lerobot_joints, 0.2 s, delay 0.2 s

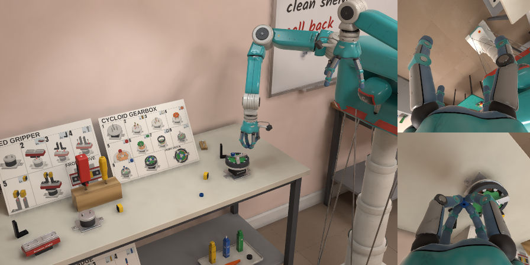R joints 76 72 -122 102 -96 37 -120, 371 -421 121, 0 0 -100, 97 -22 0, 11, tips 0 -11 122, 13 0 122, 0 13 122, -12 0 122. L joints 111 42 -63 85 -64 109 -16, 409 92 607, 0 0 -100, 0 -100 0, 126, tips 0 73 123, 73 0 123, 0 -73 123, -73 0 123. Torso joints 625. Base. Camera 1551 1070 1151, -47 -76 -45, -85 53 -1
{"right_j1.pos": 76.1, "right_j2.pos": 71.5, "right_j3.pos": -121.9, "right_j4.pos": 102.2, "right_j5.pos": -96.4, "right_j6.pos": 36.8, "right_j7.pos": -120.0, "right_grip.pos": 9, "right_thumb_x.pos": 0.0, "right_thumb_y.pos": -11.4, "right_thumb_z.pos": 121.7, "right_index_x.pos": 12.7, "right_index_y.pos": 0.0, "right_index_z.pos": 121.8, "right_middle_x.pos": 0.0, "right_middle_y.pos": 13.3, "right_middle_z.pos": 121.8, "right_ring_x.pos": -12.3, "right_ring_y.pos": 0.0, "right_ring_z.pos": 121.5, "left_j1.pos": 111.3, "left_j2.pos": 42.1, "left_j3.pos": -63.2, "left_j4.pos": 84.8, "left_j5.pos": -64.2, "left_j6.pos": 109.3, "left_j7.pos": -16.2, "left_grip.pos": 100, "left_thumb_x.pos": 0.0, "left_thumb_y.pos": 72.7, "left_thumb_z.pos": 123.1, "left_index_x.pos": 72.8, "left_index_y.pos": 0.0, "left_index_z.pos": 123.1, "left_middle_x.pos": 0.0, "left_middle_y.pos": -72.8, "left_middle_z.pos": 123.1, "left_ring_x.pos": -72.8, "left_ring_y.pos": 0.0, "left_ring_z.pos": 123.1, "t1.pos": 624.9, "forward.pos": 0.0, "left.pos": 0.0, "turn_left.pos": 0.0}

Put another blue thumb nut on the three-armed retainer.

{"right_j1.pos": 76.1, "right_j2.pos": 68.9, "right_j3.pos": -120.1, "right_j4.pos": 97.1, "right_j5.pos": -90.8, "right_j6.pos": 38.2, "right_j7.pos": -142.5, "right_grip.pos": 0, "right_thumb_x.pos": 0.0, "right_thumb_y.pos": 5.5, "right_thumb_z.pos": 110.8, "right_index_x.pos": -9.8, "right_index_y.pos": 0.0, "right_index_z.pos": 107.3, "right_middle_x.pos": 2.0, "right_middle_y.pos": -11.7, "right_middle_z.pos": 105.8, "right_ring_x.pos": 7.8, "right_ring_y.pos": 0.0, "right_ring_z.pos": 109.4, "left_j1.pos": 111.3, "left_j2.pos": 42.1, "left_j3.pos": -63.2, "left_j4.pos": 84.8, "left_j5.pos": -64.2, "left_j6.pos": 109.3, "left_j7.pos": -16.2, "left_grip.pos": 100, "left_thumb_x.pos": 0.0, "left_thumb_y.pos": 72.7, "left_thumb_z.pos": 123.1, "left_index_x.pos": 72.8, "left_index_y.pos": 0.0, "left_index_z.pos": 123.1, "left_middle_x.pos": 0.0, "left_middle_y.pos": -72.8, "left_middle_z.pos": 123.1, "left_ring_x.pos": -72.8, "left_ring_y.pos": 0.0, "left_ring_z.pos": 123.1, "t1.pos": 624.9, "forward.pos": 0.0, "left.pos": 0.0, "turn_left.pos": 0.0}
